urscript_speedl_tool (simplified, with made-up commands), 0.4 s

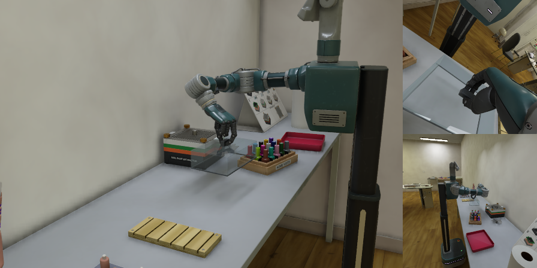R 80 411 1390, 0 100 -1, 85 -1 -52, 12, tips 15 33 124, 24 60 125, 6 60 125, -9 41 58, -21 40 53. Base. Camera 1488, 0 27 96, 100 2 0

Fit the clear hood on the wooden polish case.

speedl(in_tool([0.227, 0.024, -0.044, 0.00, -0.01, 0.16]), a=5)
rq_move(255)
set_thumb([0.000, 0.000, 0.000])
set_index([0.000, 0.000, 0.000])
set_middle([0.000, 0.000, 0.000])
set_ring([-0.001, 0.002, -0.003])
set_little([0.000, 0.000, 0.000])
set_base([0.000, 0.000, 0.000])
